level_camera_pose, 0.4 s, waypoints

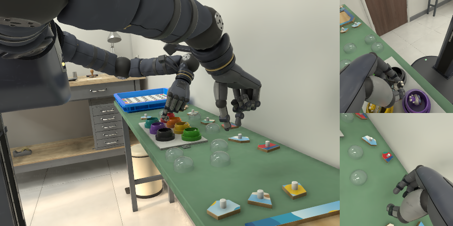R 124 163 582, 0 100 0, 74 0 67, 12, tips 15 28 124, 15 66 125, 7 44 74, -10 41 66, -21 39 60. L -35 222 955, -47 88 1, 2 0 100, 5, tips 15 -32 124, 16 -61 126, 7 -44 68, -10 -42 60, -21 -40 54. Base. Camera 301, -2 22 97, 100 8 0
R531541396500600500574500567012t500500500i500500500m500500500r500500500l500500500 L491555489453588501502500600005t500500500i500500500m500500500r500500500l500500500 B500500500

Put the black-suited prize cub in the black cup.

R531541395500600500574500567013 L492555475444583500500501600000t500494498i501507498
